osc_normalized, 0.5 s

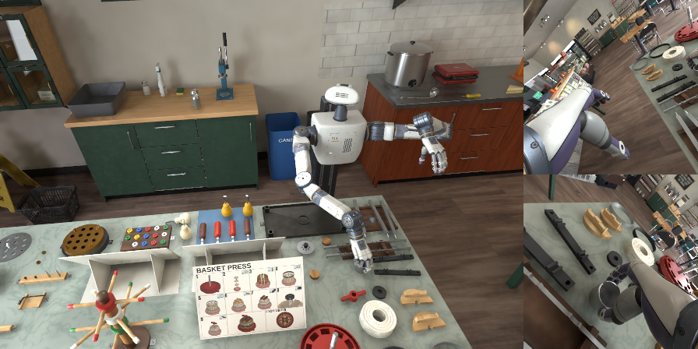R 780 -70 42, 0 1 -100, 97 26 0, 52, tips 15 13 125, 24 80 126, 6 79 126, -10 40 66, -21 39 60. L 500 300 351, 26 2 -97, -96 -8 -26, 96, tips 15 12 123, 21 -106 124, 4 -106 125, -13 -107 122, -28 -104 102. Base. Camera 1623 -580 1274, -78 6 -62, 10 99 -3

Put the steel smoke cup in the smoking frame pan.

[0.000, 0.000, 0.000, 0.000, 0.000, 0.000, 0.31, 0.015, 0.171, -0.043, -0.008, -0.086, -0.018, -0.004, -0.077, -0.029, 0.000, 0.000, -0.023, -0.002, -0.001, -0.017, 0.000, 0.000, 0.000, 0.000, 0.000, 0.000, -1.00, 0.000, 0.000, 0.000, 0.000, 0.000, 0.000, 0.000, 0.000, 0.000, 0.000, 0.000, 0.000, 0.000, 0.000, 0.000, 0.000, 0.000, 0.000]
